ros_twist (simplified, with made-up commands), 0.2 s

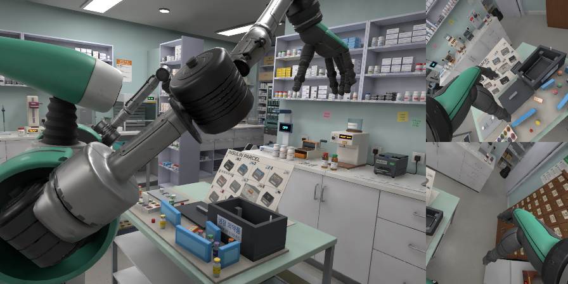R 568 -135 556, -1 0 -100, 100 0 -1, 96, tips 15 -12 123, 21 106 124, 4 106 125, -13 107 122, -28 104 102. L 436 388 411, 0 0 -100, -100 -1 0, 96, tips 15 11 123, 24 -102 125, 6 -105 125, -10 -40 66, -22 -39 60. Base. Camera 96 -665 523, 38 91 -15, 93 -38 4

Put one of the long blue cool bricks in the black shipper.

right_twist: {linear: {x: 0.000, y: 0.000, z: 0.000}, angular: {x: 0.00, y: 0.00, z: 0.00}}
right_gripper: {position: 0.096}
right_thumb: {thumb_x: 0.000, thumb_y: 0.000, thumb_z: 0.000}
right_index: {index_x: 0.000, index_y: 0.000, index_z: 0.000}
right_middle: {middle_x: 0.000, middle_y: 0.000, middle_z: 0.000}
right_ring: {ring_x: 0.000, ring_y: 0.000, ring_z: 0.000}
right_little: {little_x: 0.000, little_y: 0.000, little_z: 0.000}
left_twist: {linear: {x: -0.039, y: 0.054, z: -0.215}, angular: {x: -0.01, y: -0.05, z: 0.12}}
left_gripper: {position: 0.076}
left_thumb: {thumb_x: 0.000, thumb_y: -0.040, thumb_z: 0.000}
left_index: {index_x: -0.003, index_y: 0.040, index_z: 0.001}
left_middle: {middle_x: 0.000, middle_y: 0.040, middle_z: 0.000}
left_ring: {ring_x: 0.000, ring_y: 0.000, ring_z: 0.000}
left_little: {little_x: 0.000, little_y: 0.000, little_z: 0.000}
cmd_vel: {linear: {x: 0.000, y: 0.000}, angular: {z: 0.00}}
